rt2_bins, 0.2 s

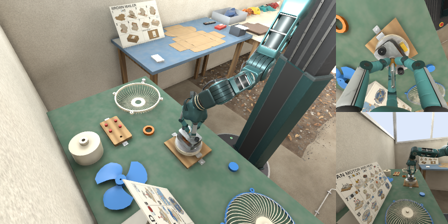R 506 161 897, 0 0 -100, -72 69 0, 12, tips 0 -12 152, 14 8 152, -12 7 152. Base. Camera 749 612 1479, -21 -69 -69, -97 25 5

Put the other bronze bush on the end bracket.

0 128 128 131 128 128 128 254 128 128 128 128 128 129 128 128 128 128 128 128
